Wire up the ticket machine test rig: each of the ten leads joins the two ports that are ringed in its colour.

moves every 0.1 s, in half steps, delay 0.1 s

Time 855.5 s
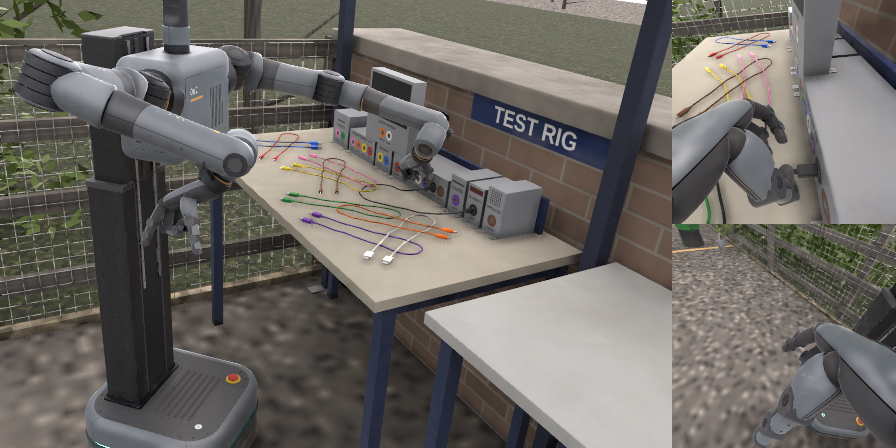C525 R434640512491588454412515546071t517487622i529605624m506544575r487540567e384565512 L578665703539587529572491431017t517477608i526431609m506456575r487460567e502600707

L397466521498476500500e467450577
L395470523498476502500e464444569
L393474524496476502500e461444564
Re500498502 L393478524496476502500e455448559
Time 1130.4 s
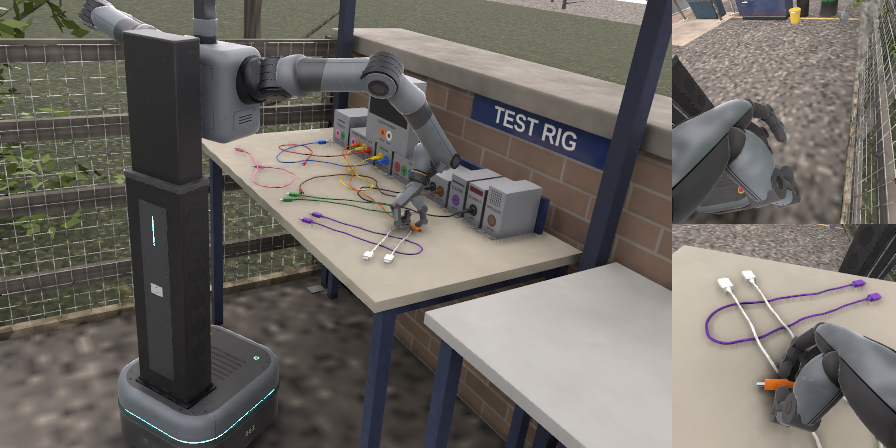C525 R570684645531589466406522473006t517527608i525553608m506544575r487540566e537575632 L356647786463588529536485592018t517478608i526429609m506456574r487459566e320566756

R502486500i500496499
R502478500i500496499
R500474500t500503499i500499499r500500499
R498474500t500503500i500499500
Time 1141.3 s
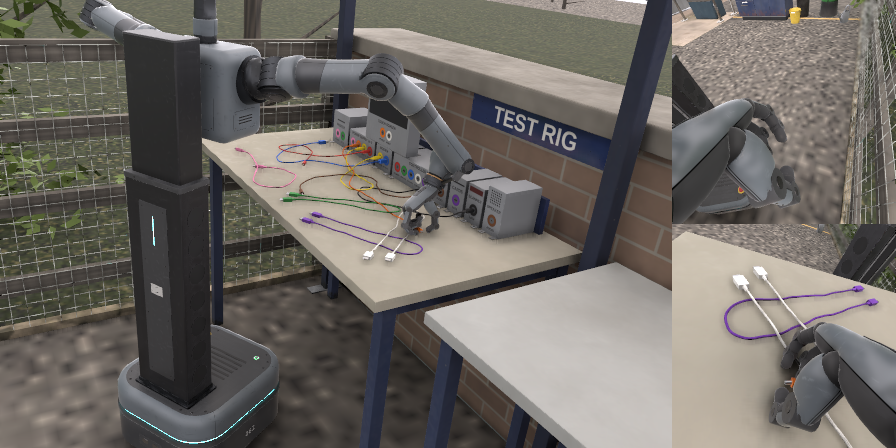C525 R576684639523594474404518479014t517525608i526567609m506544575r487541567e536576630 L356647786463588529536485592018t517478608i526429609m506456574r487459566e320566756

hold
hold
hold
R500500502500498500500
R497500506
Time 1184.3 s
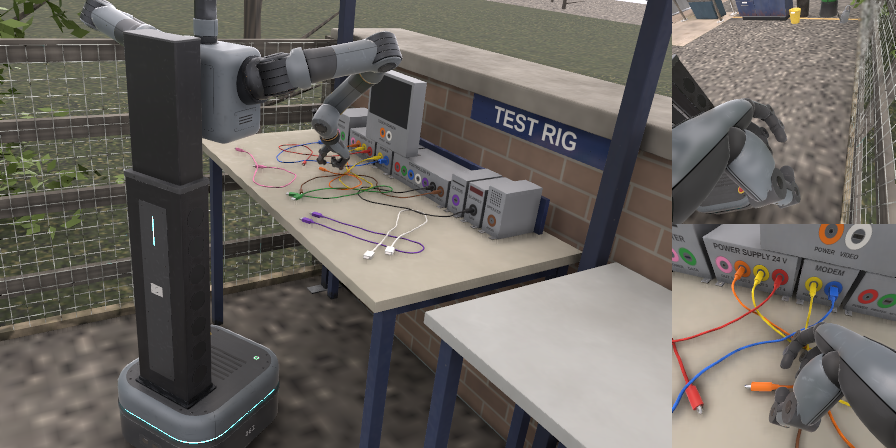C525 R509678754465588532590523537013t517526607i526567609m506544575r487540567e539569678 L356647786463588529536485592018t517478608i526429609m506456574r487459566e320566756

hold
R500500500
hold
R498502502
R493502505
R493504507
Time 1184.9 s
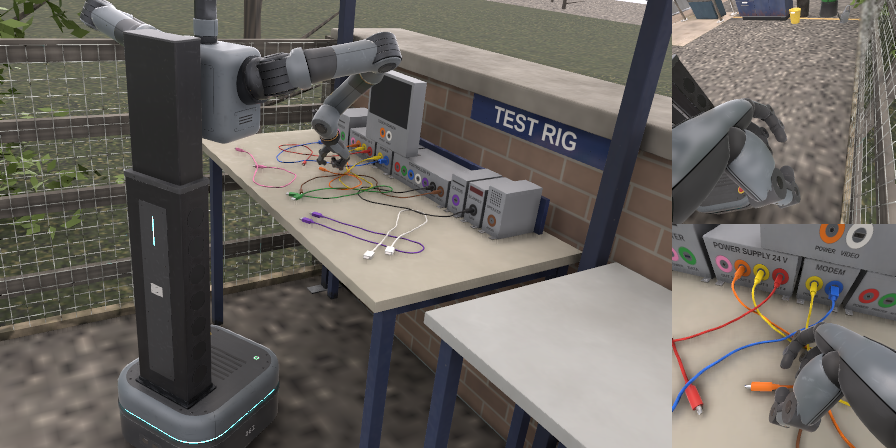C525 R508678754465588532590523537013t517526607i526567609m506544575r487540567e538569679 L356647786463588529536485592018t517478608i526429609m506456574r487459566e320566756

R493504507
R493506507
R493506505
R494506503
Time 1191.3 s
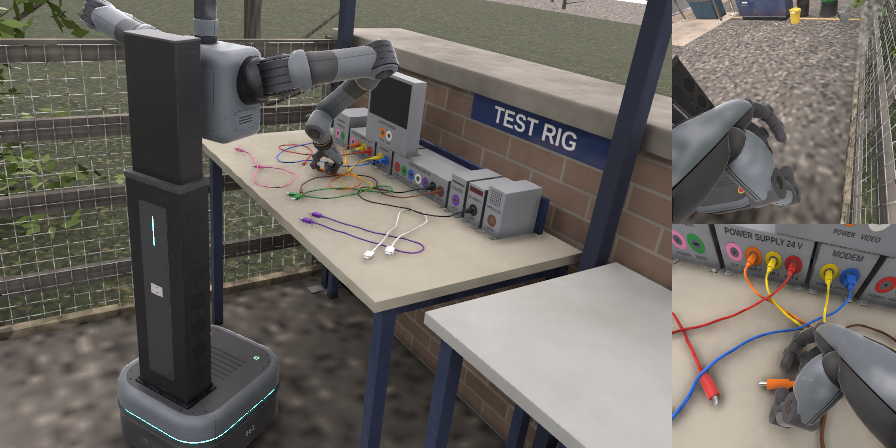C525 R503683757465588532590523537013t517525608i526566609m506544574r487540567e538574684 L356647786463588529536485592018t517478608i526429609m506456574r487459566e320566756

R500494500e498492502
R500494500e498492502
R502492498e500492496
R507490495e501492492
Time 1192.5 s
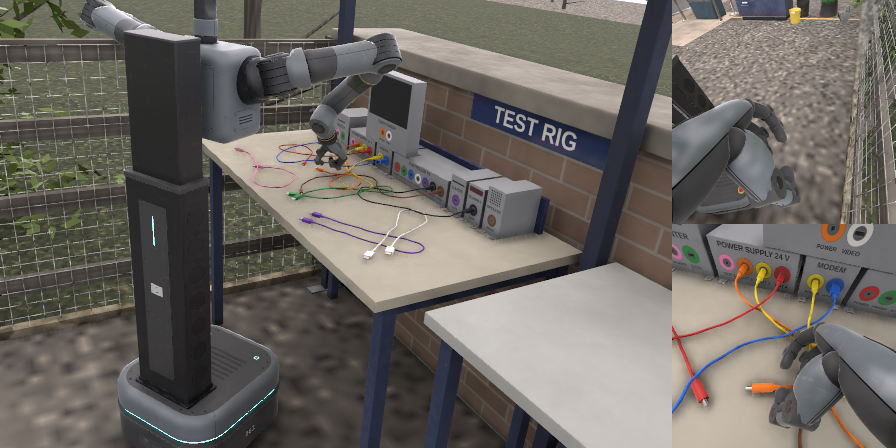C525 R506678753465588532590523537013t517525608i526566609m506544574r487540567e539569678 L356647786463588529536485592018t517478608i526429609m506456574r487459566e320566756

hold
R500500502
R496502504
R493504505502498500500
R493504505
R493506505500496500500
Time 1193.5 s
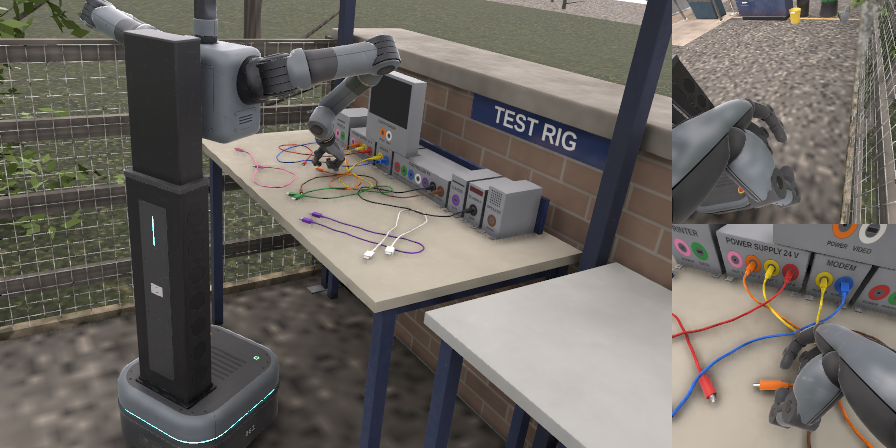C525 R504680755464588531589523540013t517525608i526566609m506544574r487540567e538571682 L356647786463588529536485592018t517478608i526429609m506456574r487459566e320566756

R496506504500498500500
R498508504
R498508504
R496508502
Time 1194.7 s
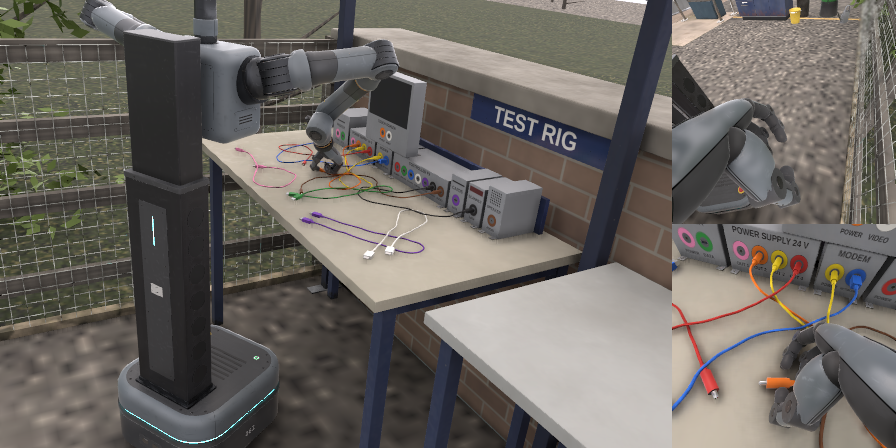C525 R503684757464588531588522541013t517525608i526566609m506544574r487540567e538575684 L356647786463588529536485592018t517478608i526429609m506456574r487459566e320566756

hold
R500500498
hold
hold
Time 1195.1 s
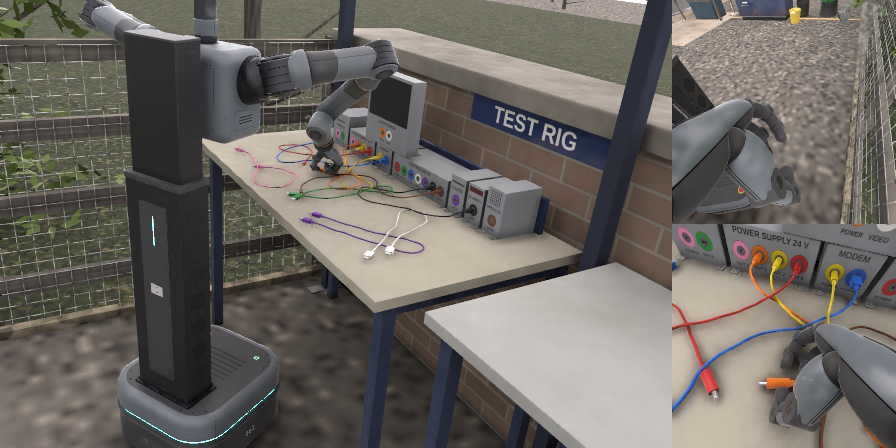C525 R503684757464588530588522541013t517526608i526567609m506544574r487540567e538574684 L356647786463588529536485592018t517478608i526429609m506456574r487459566e320566756

hold
R498502498
R498506498500498500500
R498508498
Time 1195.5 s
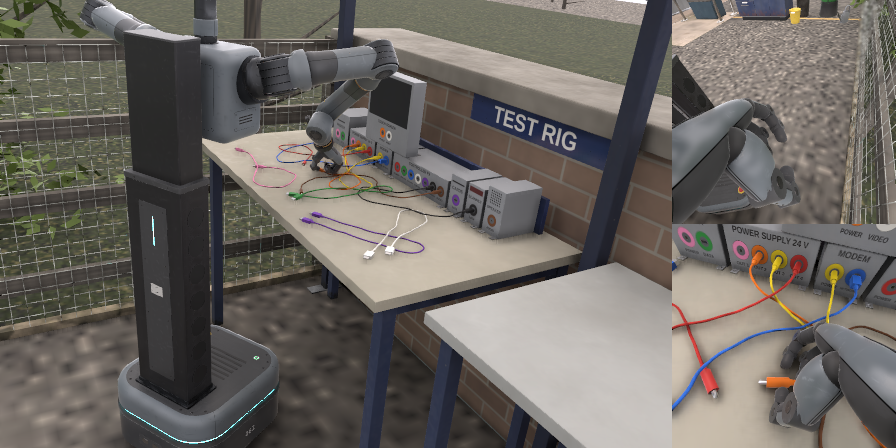C525 R503684756464588530588522542013t517526608i526567609m506544574r487540567e538575684 L356647786463588529536485592018t517478608i526429609m506456574r487459566e320566756

R500500500500500500500
R498498498r500500501
Ri500500501
R500500500
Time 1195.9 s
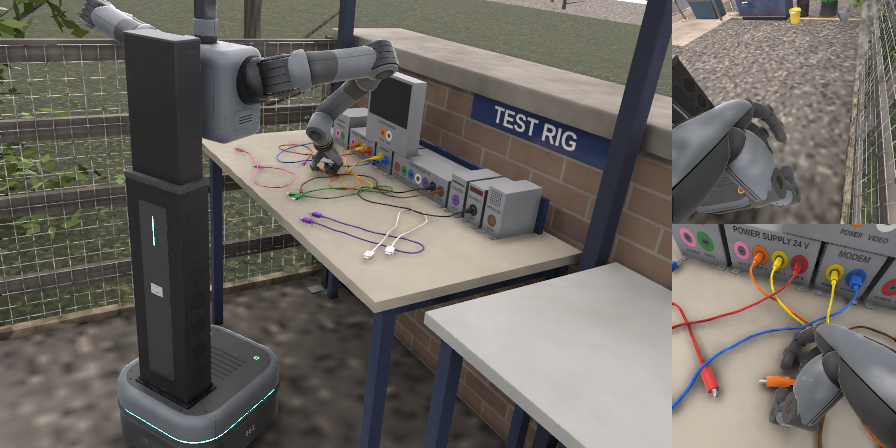C525 R503684756464588530588522542013t517526608i526567609m506544574r487540567e538575684 L356647786463588529536485592018t517478608i526429609m506456574r487459566e320566756

hold
hold
hold
R500502500t500502500i500497500r500500499
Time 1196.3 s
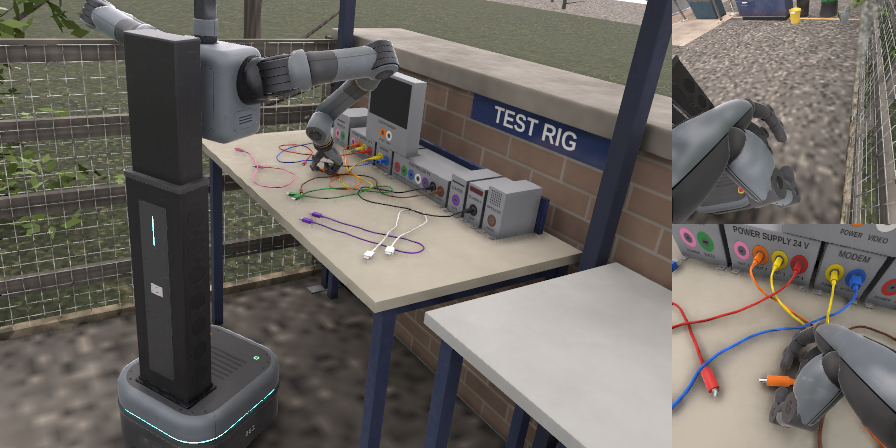C525 R503684756464588530588522542013t517526608i526566609m506544574r487540567e538575684 L356647786463588529536485592018t517478608i526429609m506456574r487459566e320566756

R498504500t500505500i499495500
R498506500i499495500
R500506498i499495500
R500508498t500502500i499495500
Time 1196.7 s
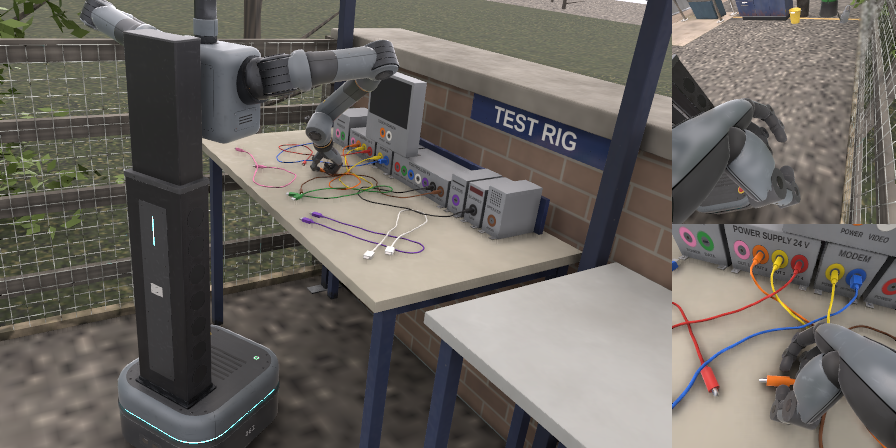C525 R503685756464588530588522542006t517530608i525561609m506544574r487540566e538575684 L356647786463588529536485592018t517478608i526429609m506456574r487459566e320566756

Ri500495500
Rt500499500i500496501
Rt500497500i500496501
Rt500500499i500500501
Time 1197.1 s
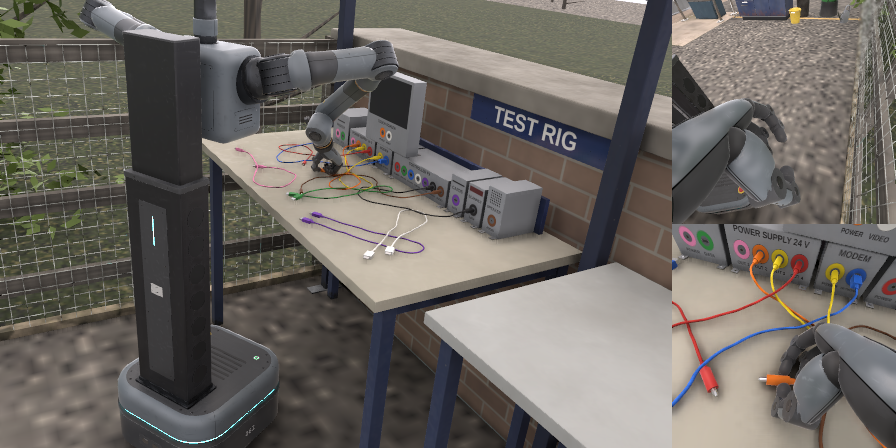C525 R503685756464588530588521542002t517531608i525556609m506544574r487540566e538575684 L356647786463588529536485592018t517478608i526429609m506456574r487459566e320566756

Rt501505499i500498499
R498496498t501509497i500496497m500500497r500500498
R498486498t501511497i499493496r500500497
R500478500500500502500t501508497m500500497
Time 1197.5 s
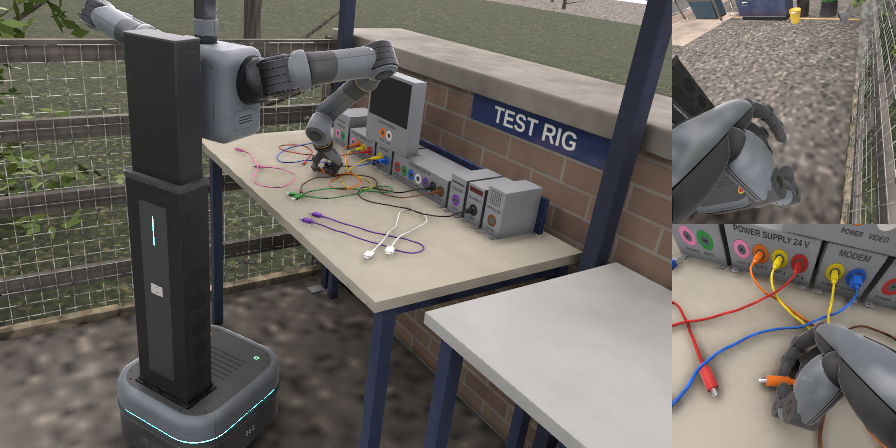C525 R503684756464588530588522542000t517532607i525554609m506544573r487540565e538574684 L356647786463588529536485592018t517478608i526429609m506456574r487459566e320566756

R500476500t501505498i500496498m500500497r500500497
R498476500m500500497r500500497
R498476500m500500497
R502482502m500500497r500500497
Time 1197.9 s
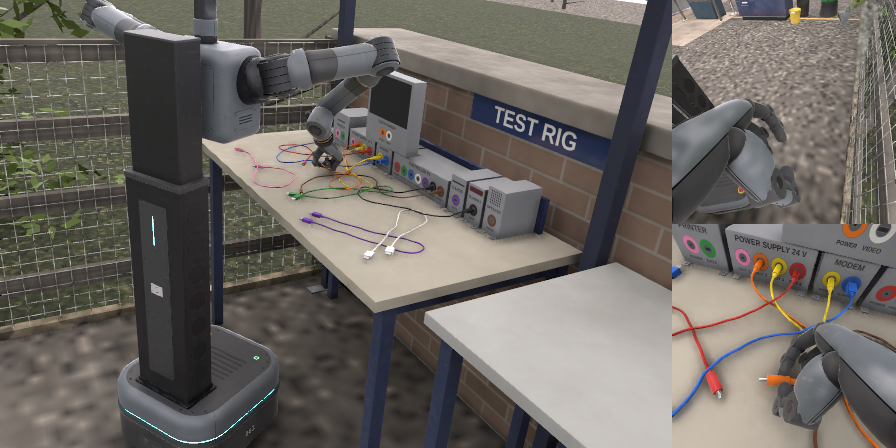C525 R502679756464588530588522542000t517533607i525554609m506544569r487540561e538571682 L356647786463588529536485592018t517478608i526429609m506456574r487459566e320566756

R502488500m500500497r500501498
hold
hold
Rm500501499r500501499
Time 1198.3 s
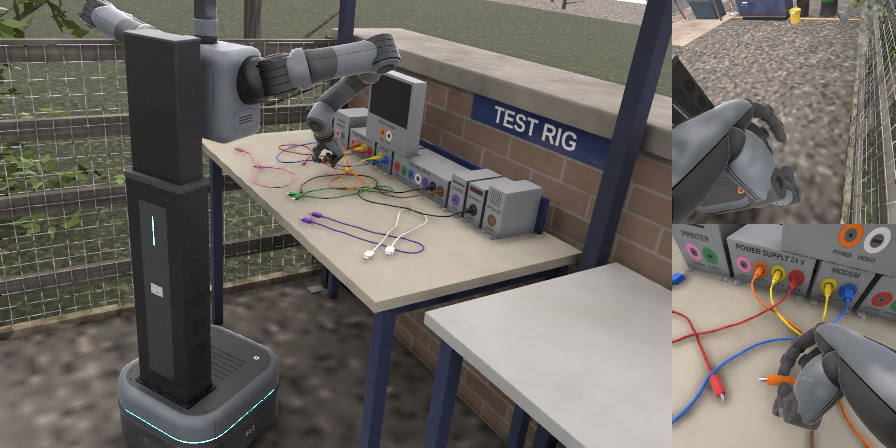C525 R503677756464588530588522542000t517533607i525554609m506544566r487541559e538570681 L356647786463588529536485592018t517478608i526429609m506456574r487459566e320566756

hold
R500498500t501505498i500495497r500501499
R498484500t501506498m500500499
R498466498500504500500r500501499
R502450498500520500500
R508444499502536500500i500494497e495474493
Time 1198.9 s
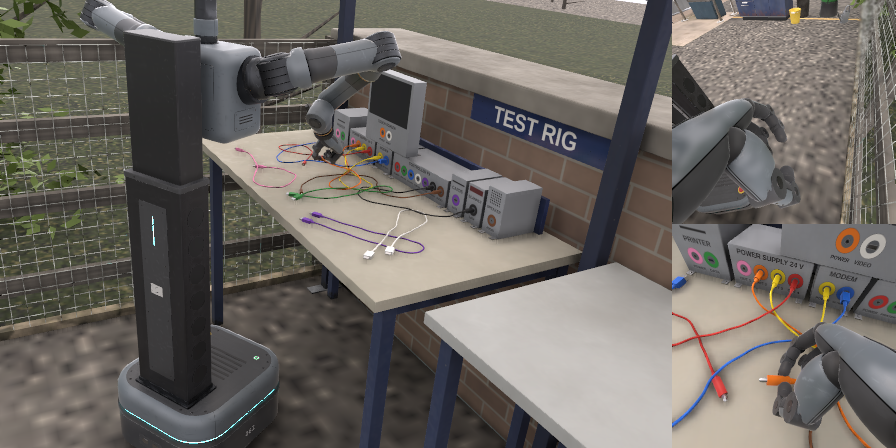C525 R502673756464588530589522541000t517533608i525554609m506545564r487542558e538568679 L356647786463588529536485592018t517478608i526429609m506456574r487459566e320566756

R516448500502546500500t502507497e492478503
R522456502500554500500t502508497i500493496
R528464505500556500500t502510496i499491495m500501499
R531468507500556498500t502511495i499490494
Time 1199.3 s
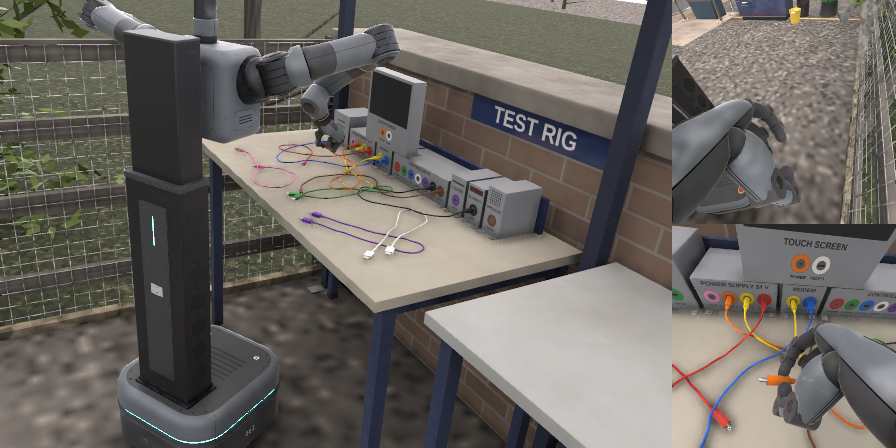C525 R507661757478588543597522504000t517533608i525554609m506545564r486543557e537563680 L356647786463588529536485592018t517478608i526429609m506456574r487459566e320566756

R533472508500556498500t502512494i499489493
R535476508502556498500t503513494i499488492
R537480508502556498500r500500499
R537482510500556498500
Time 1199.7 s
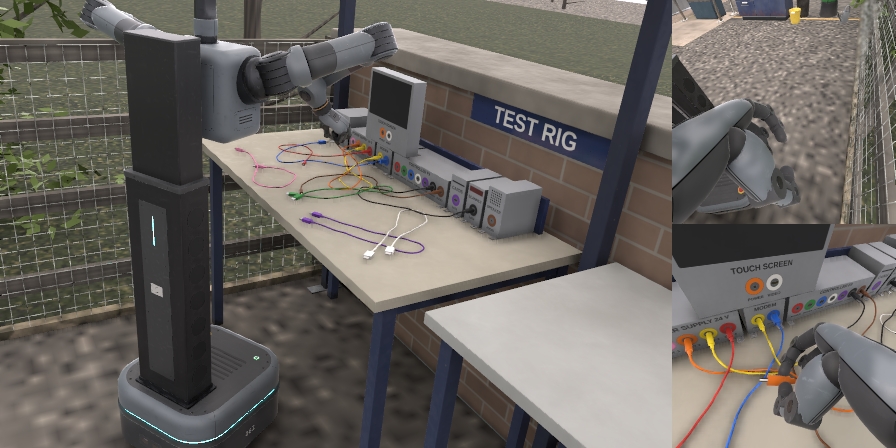C525 R515655758499587549590522463000t516533607i525554609m506545563r486543557e535563685 L356647786463588529536485592018t517478608i526429609m506456574r487459566e320566756

R539484510500556498500e486502533
R541486513500556498500
R541488515500556498500
R541492515500556498500
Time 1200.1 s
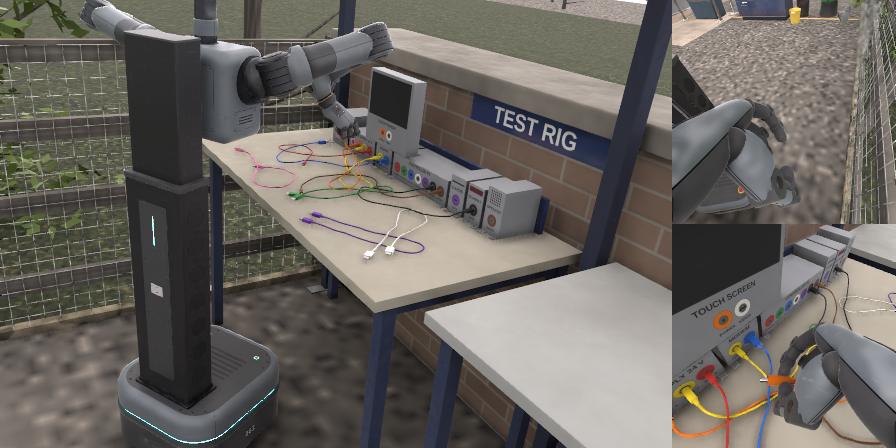C525 R524652760518587546570521432000t516534607i525554609m506545563r486543556e533564690 L356647786463588529536485592018t517478608i526429609m506456574r487459566e320566756

R541496515500554498500
R541502515500552498500
R538506516500546498500
R536510516500538500500
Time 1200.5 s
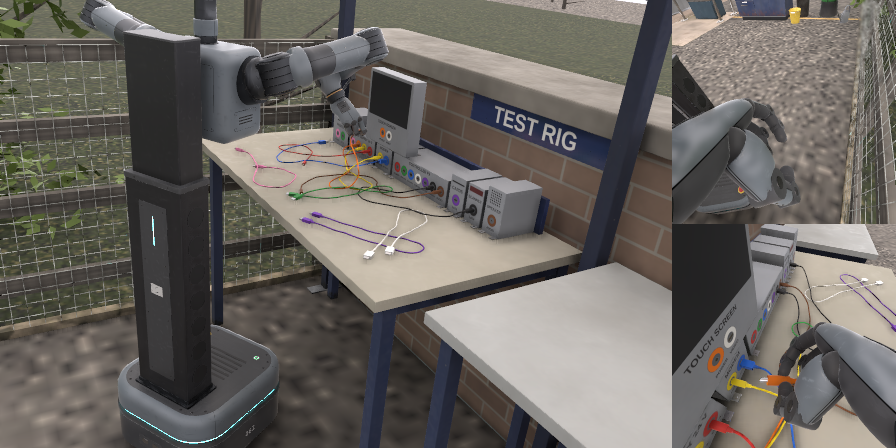C525 R535651764538587532532520408000t516534607i525554609m506545563r486543556e530570699 L356647786463588529536485592018t517478608i526429609m506456574r487459566e320566756

R529512513502524500500
R521514510502510498500t503511495i499490493
R511508505500502498500t503509496i499491495
R504502500t503506498i500494497
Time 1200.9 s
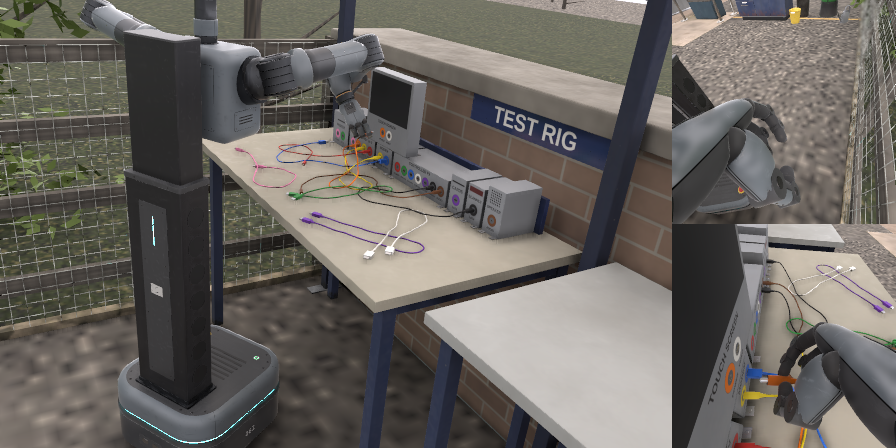C525 R540654766543586527518521404000t516534607i525554609m506545563r486543556e528573702 L356647786463588529536485592018t517478608i526429609m506456574r487459566e320566756

hold
hold
hold
hold
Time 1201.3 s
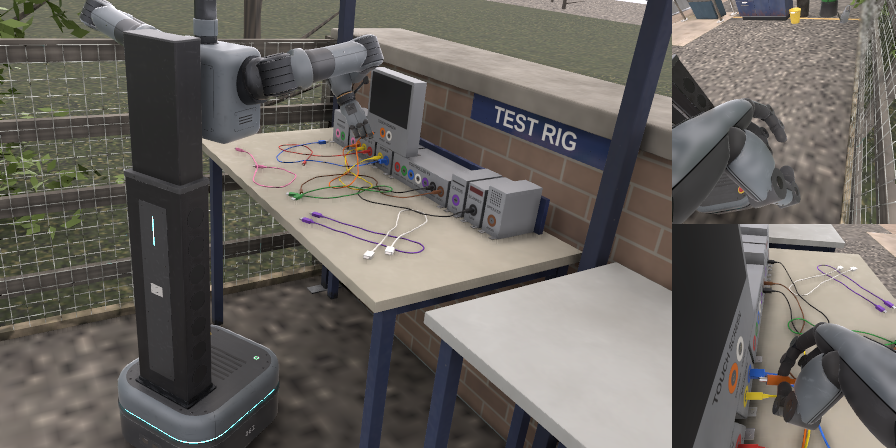C525 R541654766543586526518520404000t517533608i525554609m506545563r486543556e528574702 L356647786463588529536485592018t517478608i526429609m506456574r487459566e320566756

R508500505
R517500508
R519502508500498502500
R519502506
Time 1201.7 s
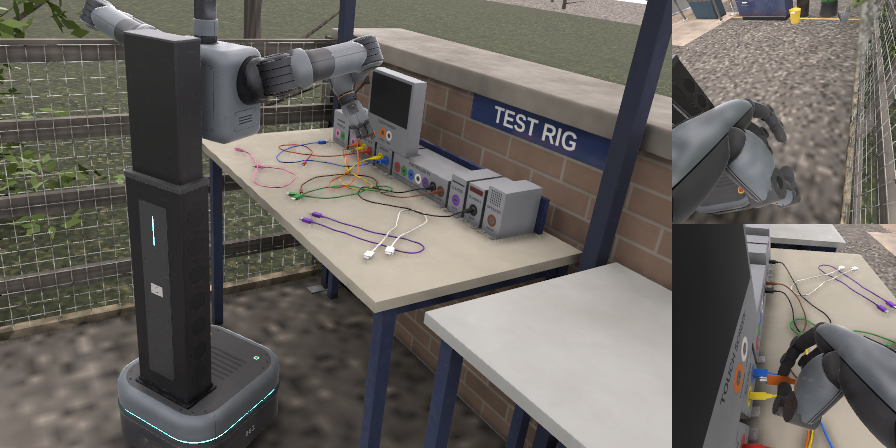C525 R543654767543586526518520404000t517533608i525554609m506545563r486543556e528574703 L356647786463588529536485592018t517478608i526429609m506456574r487459566e320566756

R515500506t502505498
R513500507i500495497
R511502505
R510504503
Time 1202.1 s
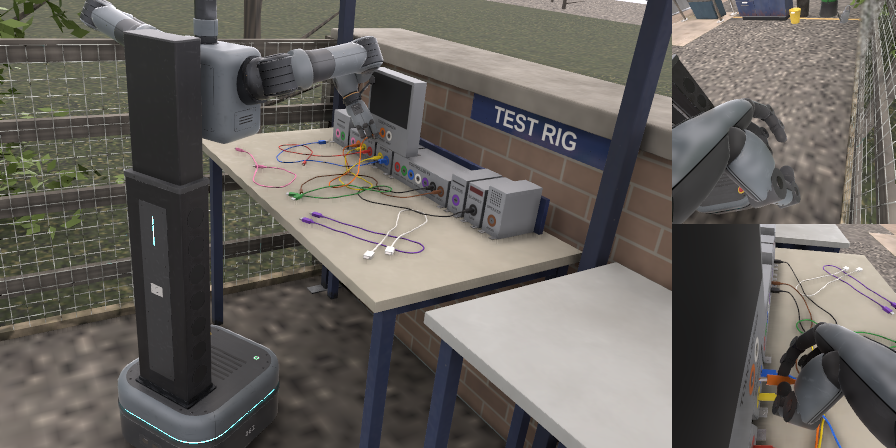C525 R547654769542587526518520404000t517533608i525554609m506545563r486543556e528575703 L356647786463588529536485592018t517478608i526429609m506456574r487459566e320566756

R506504503
R504504500
R504502500
R504500502
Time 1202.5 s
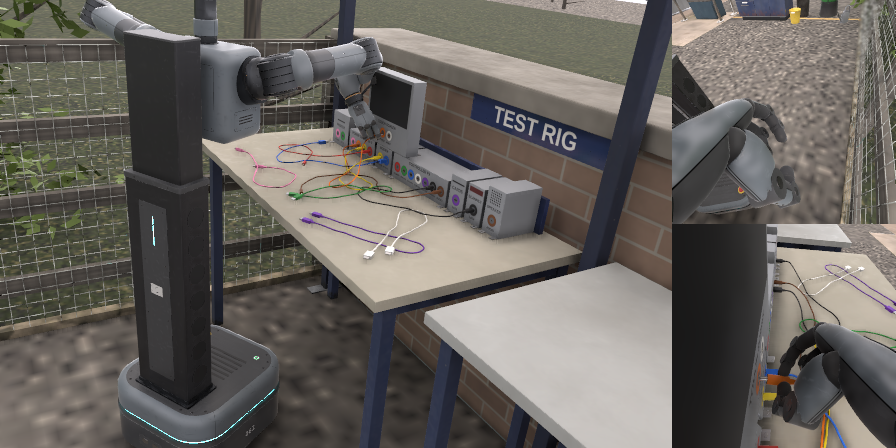C525 R548655769542587527519520404000t517533608i525554609m506545563r486543556e528576703 L356647786463588529536485592018t517478608i526429609m506456574r487459566e320566756

R502496502t501506497i499494496
R502494502t501507497i499493496
R502492504t502508496i500492495
R502492504t502509496i499491494
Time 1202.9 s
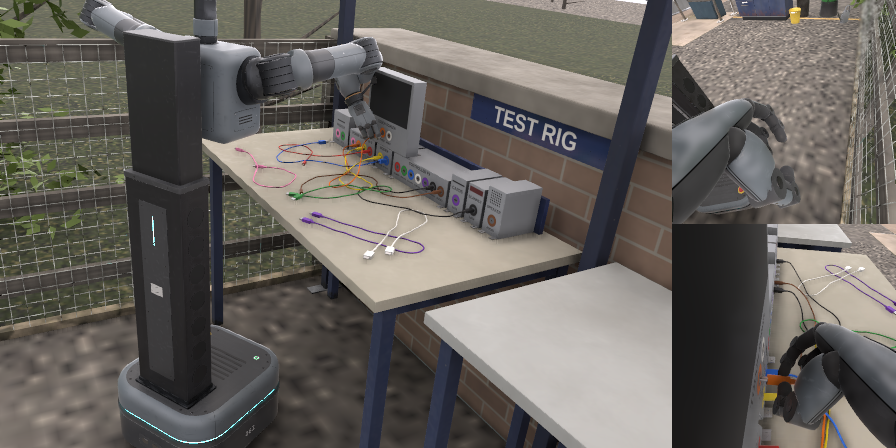C525 R548654770542587526519520404000t516533608i525554609m506545563r486543556e528575703 L356647786463588529536485592018t517478608i526429609m506456574r487459566e320566756

R502496502t503510496i499490494
R504500498t503511495i499489493
R506504499
R504506500
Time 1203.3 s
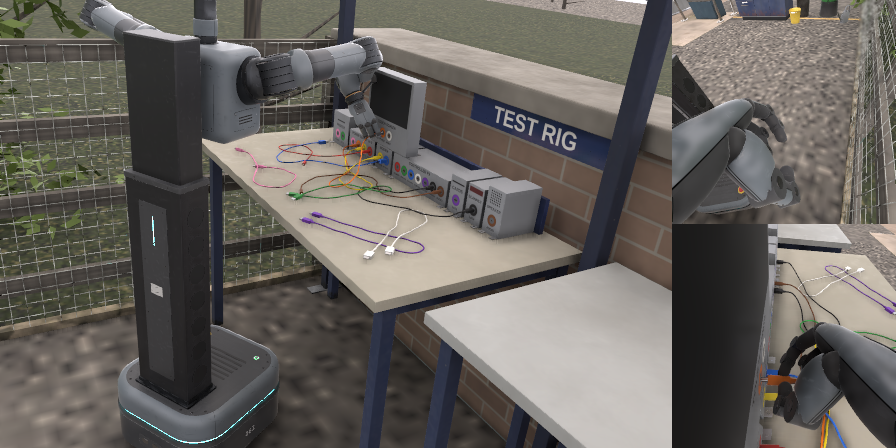C525 R548654770542587527519520404000t516533608i525554609m506545563r486543556e528575703 L356647786463588529536485592018t517478608i526429609m506456574r487459566e320566756

R504504504
hold
R504498504
R504498502
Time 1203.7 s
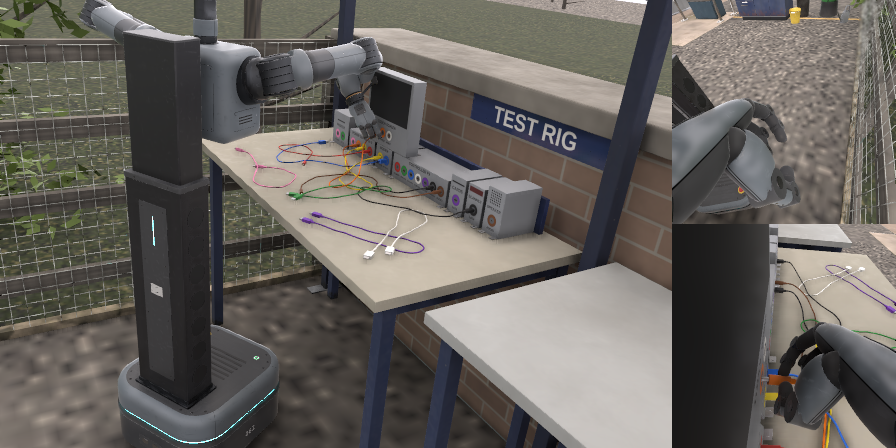C525 R548655770542587527519520404000t516534607i525554609m506545563r486543556e527576704 L356647786463588529536485592018t517478608i526429609m506456574r487459566e320566756

hold
hold
R504496502t504511495
R506492503502500498500t504512495i499488492
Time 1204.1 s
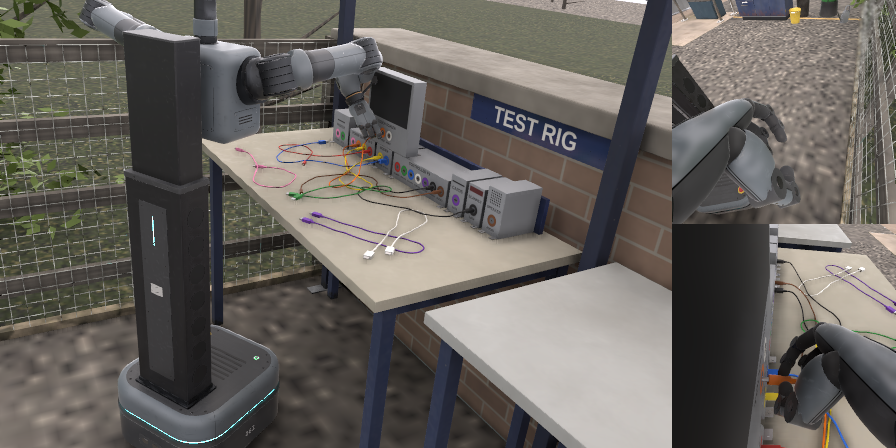C525 R548654770542587527519520404000t516534607i525554609m506545563r486543556e527576704 L356647786463588529536485592018t517478608i526429609m506456574r487459566e320566756

R506490503
R508490505
R507492507500500498500
Rt504513494i499487492
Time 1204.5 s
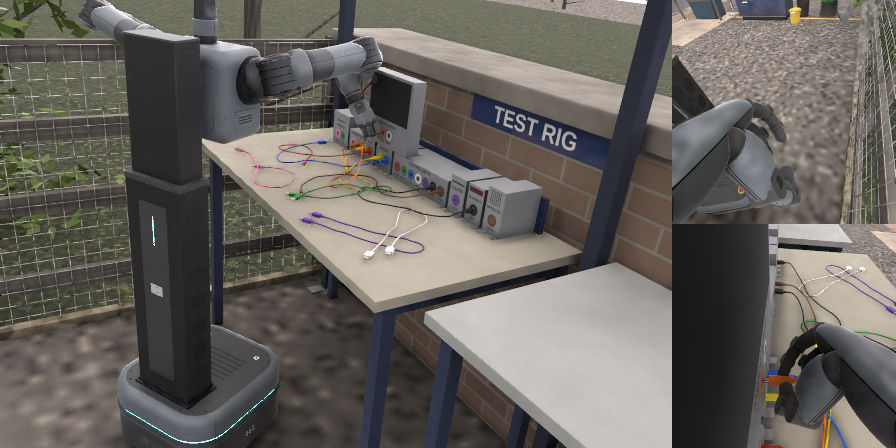C525 R549653770543586527519521404000t515534607i525554609m506545563r486543556e527575703 L356647786463588529536485592018t517478608i526429609m506456574r487459566e320566756

R506498505502500498500
R508500505
R510498503502500498500
R510496501
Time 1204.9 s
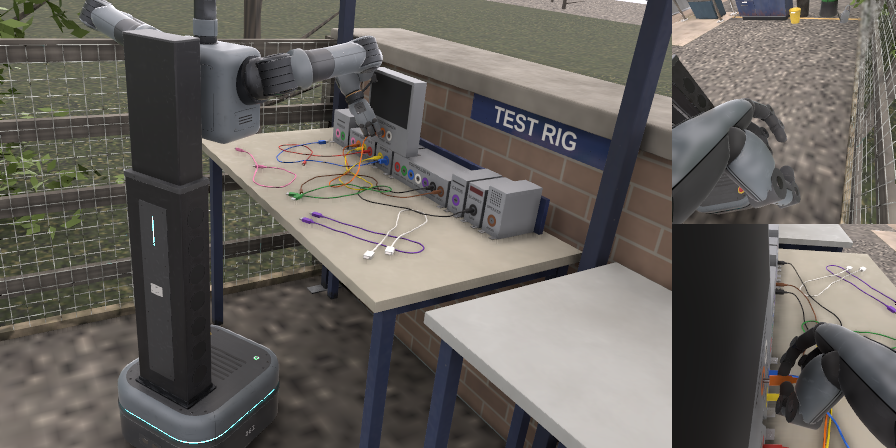C525 R549653770544586528519521404000t514535607i525554610m506545563r486543556e528575703 L356647786463588529536485592018t517478608i526429609m506456574r487459566e320566756

R508494503502500496500
R507494507
R507496507
R507500507
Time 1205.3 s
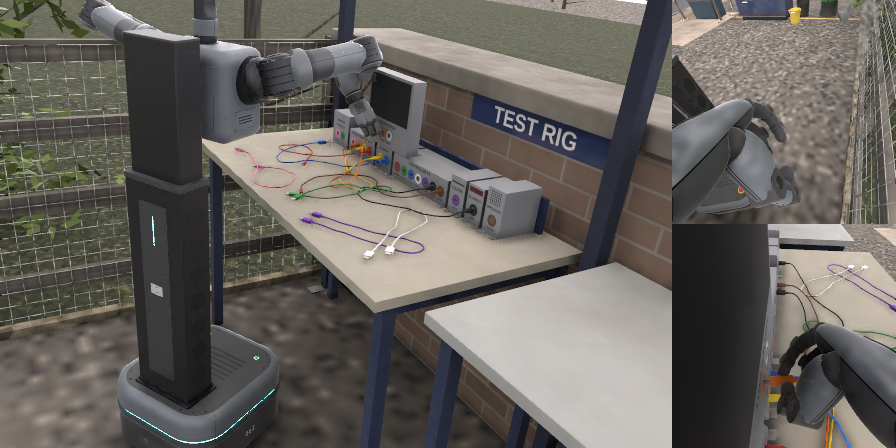C525 R549652770545585528519522404000t513535607i525554610m506545563r486543556e528574703 L356647786463588529536485592018t517478608i526429609m506456574r487459566e320566756

R509500507500500498500
R513498509
R515498510502500498500
R513500509502500498500
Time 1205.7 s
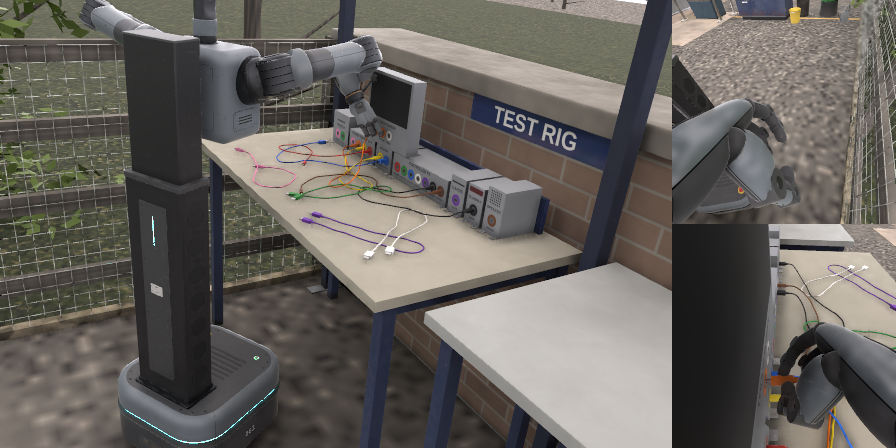C525 R550653771545584528520522404000t513536607i525555610m506545563r486543556e527575703 L356647786463588529536485592018t517478608i526429609m506456574r487459566e320566756

R515498512502500496500
R517498512
hold
hold
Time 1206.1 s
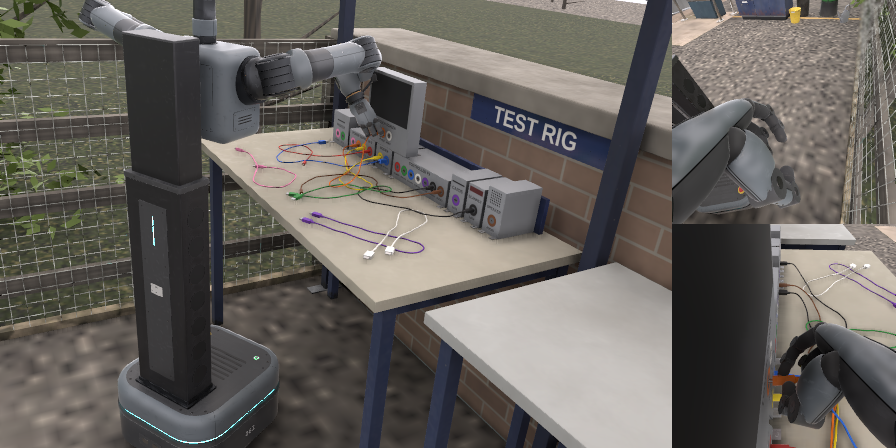C525 R550653771547584529520522405000t512536607i525555610m506545563r486543556e527575704 L356646786463588529536485592018t517478608i526429609m506456574r487459566e320566756

hold
R509498507t507513493i499484489
R504498504t508514493i499483489
R502498502
R498498502t507514493
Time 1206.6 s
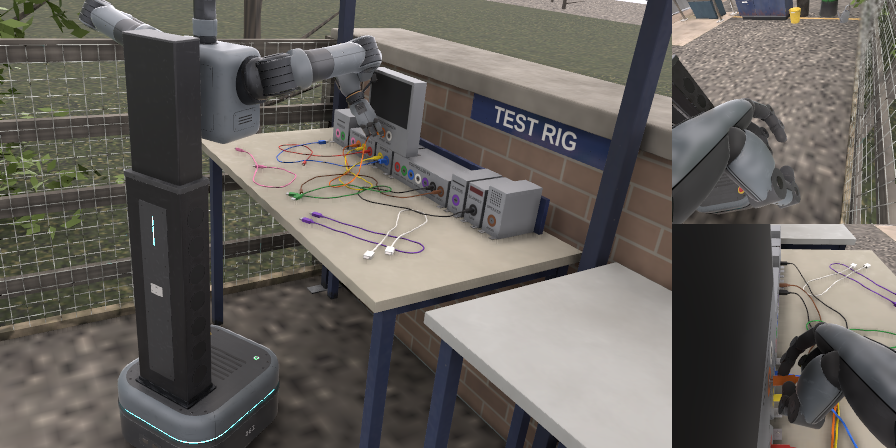C525 R550653771547583529520522405000t512536607i525555610m506545563r486543556e527575703 L356647786463588529536485592018t517478608i526429609m506456574r487459566e320566756

Rt506510495i499489492m500499503r500499503
Rt505501499i500500497m500500506r500497506
R500498502t505495501i501507499m500499509r500499507
Rt505494501i501508499m500500506r500500507
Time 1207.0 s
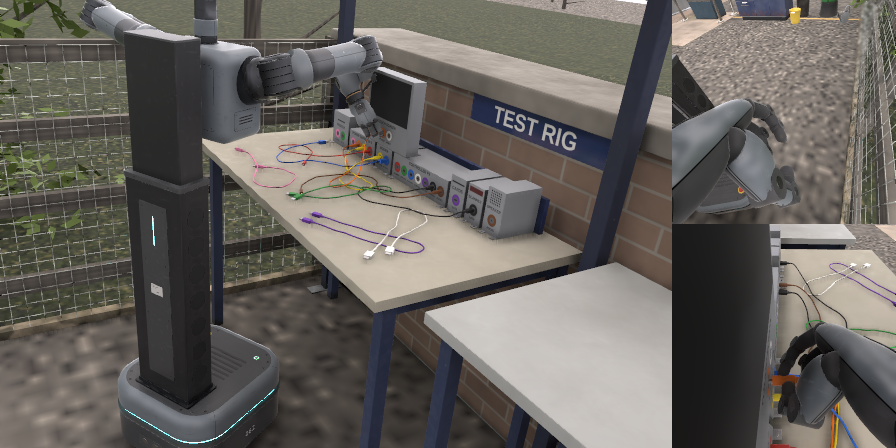C525 R550653771547583529520523405000t514536607i525556610m506545568r487541560e527575704 L356647786463588529536485592018t517478608i526429609m506456574r487459566e320566756

Rt503494500i501507499m500500505r500500507
Rt500497500i500503500m500499503r500499504
hold
Rt499500500i500499500r500500499
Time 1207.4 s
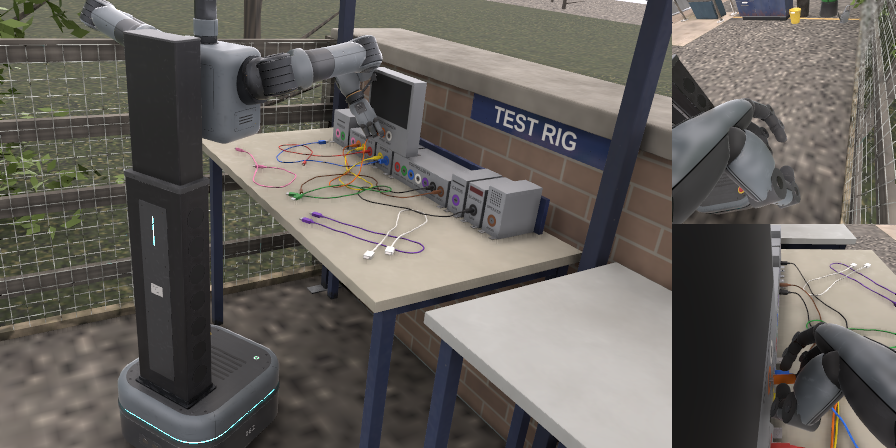C525 R550652771547583530520523405008t518530607i525564609m506544574r487540567e527574704 L356647786463588529536485592018t517478608i526429609m506456574r487459566e320566756

Ri500499500
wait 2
R498500498
R492502495
R485504490
R481504490
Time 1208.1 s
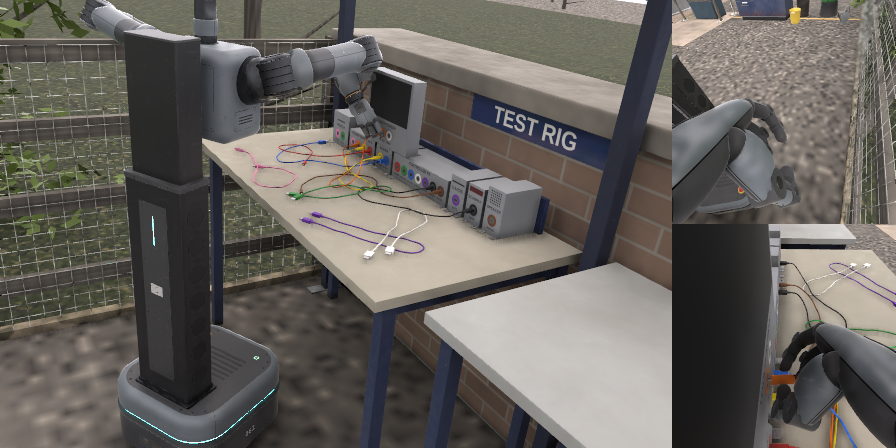C525 R549653771547583530520523405007t517530607i525563609m506543575r487540566e527574703 L356647786463588529536485592018t517478608i526429609m506456574r487459566e320566756

R481502490
R485502490
R491502493
R496502498
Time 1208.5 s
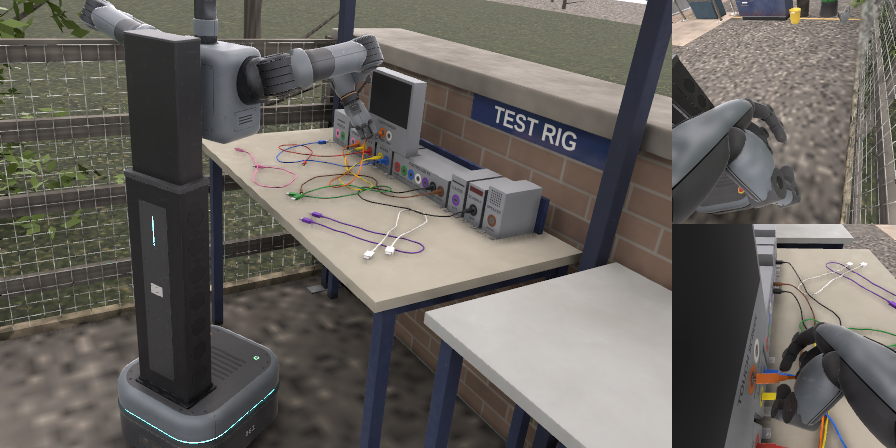C525 R545653769547583530520523405007t517530607i525563609m506543575r487540566e528574702 L356647786463588529536485592018t517478608i526429609m506456574r487459566e320566756

R498500500
Rt500502500i500497500
Rt500504500i499495500
hold
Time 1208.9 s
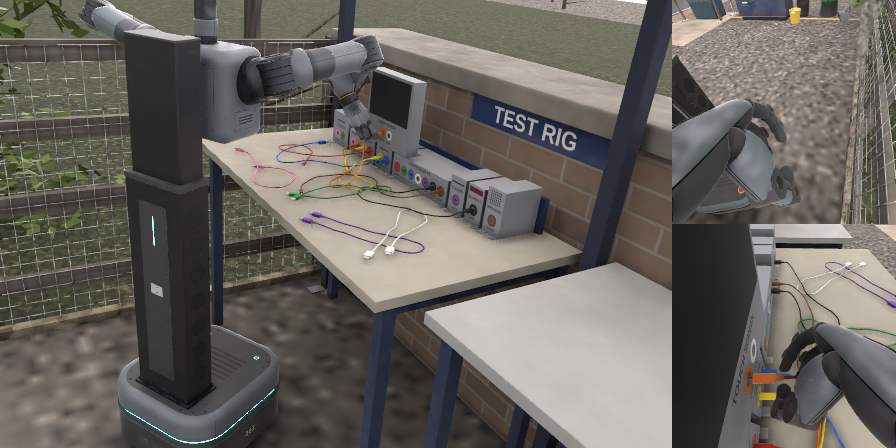C525 R545654768547583529520523405005t517531607i525561609m506543575r487540566e528574702 L356647786463588529536485592018t517478608i526429609m506456574r487459566e320566756

Rt500503500i499495500
Rt500502500i499495500
Rt500503500i499495500
Rt500503500i499495500
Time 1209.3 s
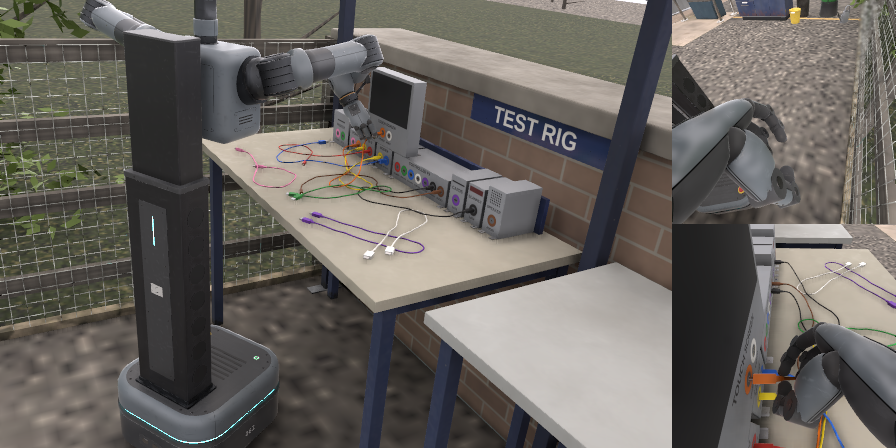C525 R545654768547583529520523405000t517535607i525554609m506543575r487540566e528574702 L356647786463588529536485592018t517478608i526429609m506456574r487459566e320566756

Rt500504500i500501500
Rt500499500i500499499
Rt501505497i499494496m500500499r500500499
Rt502510495i499488493m500500497r500500497
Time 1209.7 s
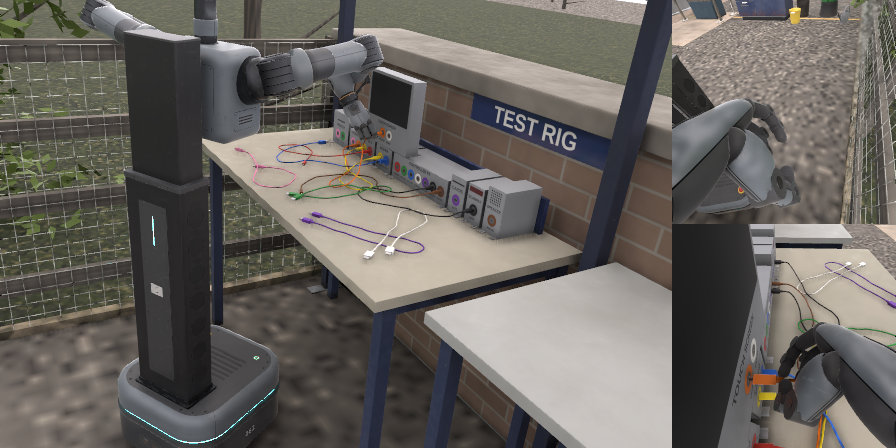C525 R545654768547583530520523405000t517536607i524553609m506543575r487540566e528574702 L356647786463588529536485592018t517478608i526429609m506456574r487459566e320566756

Rt503515492i499485490
Ri499486490m500500497r500500497
R504500502t504516492i499485490m500500497r500500497
R506498505m500500497r500500497
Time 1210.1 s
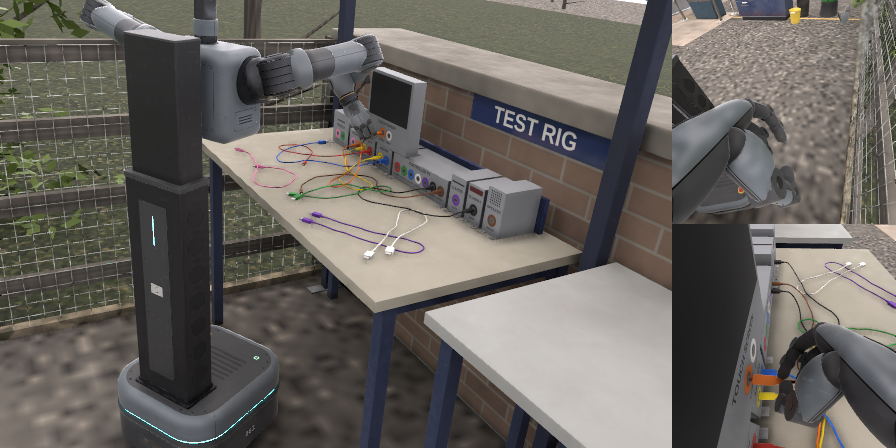C525 R545654768547583530520523405000t516536608i524552609m506544571r487540563e528574702 L356647786463588529536485592018t517478608i526429609m506456574r487459566e320566756

R509496507t504514492i499486491m500500497r500500497
R513496507t504516491i499485490m500500497r500500497
R515498510m500500497
R517500512m500500497r500501498
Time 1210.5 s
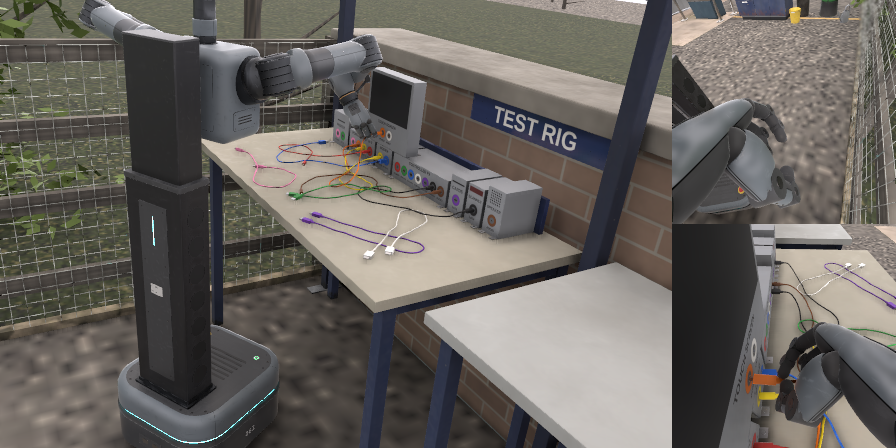C525 R545653769547584529520522405000t515537608i524552609m506544567r487540559e528574703 L356647786463588529536485592018t517478608i526429609m506456574r487459566e320566756

R521500512m500500497
R523500515
R524502517m500501499r500501499
R523504515
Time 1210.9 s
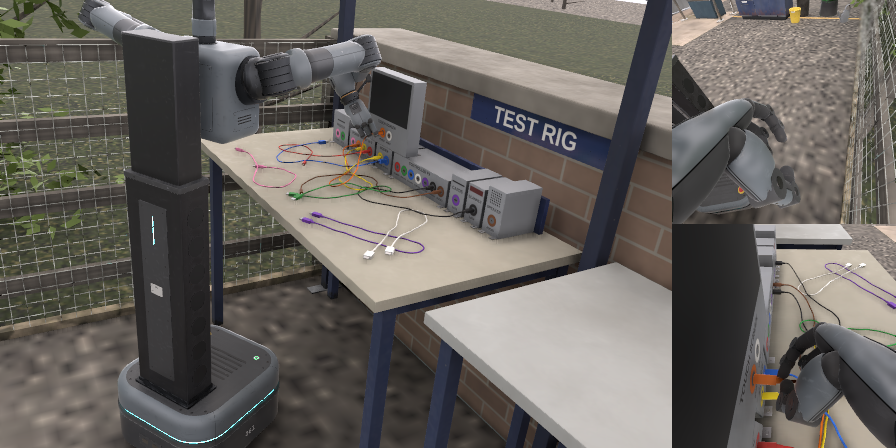C525 R546653769547584529520522404000t515538607i524552609m506544564r487542557e527574703 L356646786463588529536485592018t517478608i526429609m506456574r487459566e320566756

R524502517
R526504519
R526504519
hold
